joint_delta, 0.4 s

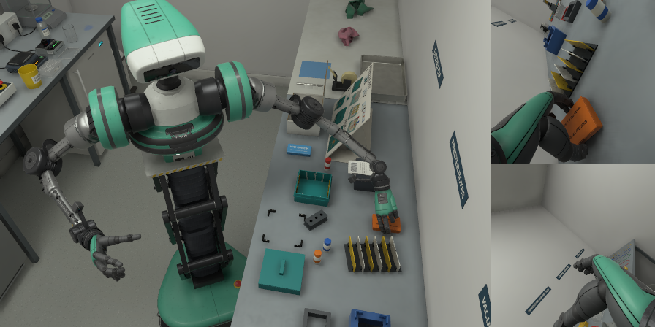R joints -28 55 5 123 38 19 95, 433 -221 392, 42 90 14, 86 -44 26, 96, tips 15 -12 123, 21 106 124, 4 106 125, -13 107 122, -28 104 102. L joints -5 60 -5 46 122 -38 -109, 347 680 21, 19 33 -93, -88 48 -1, 67, tips 15 -6 124, 24 -89 125, 6 -89 125, -10 -40 66, -21 -39 60. Torso joints 444. Base. Camera 1136 -78 1329, -69 19 -70, 30 95 -4

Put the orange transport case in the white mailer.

L500500500500500500500479t501481499i499510500m500509499r500500497l500500498 B500500500
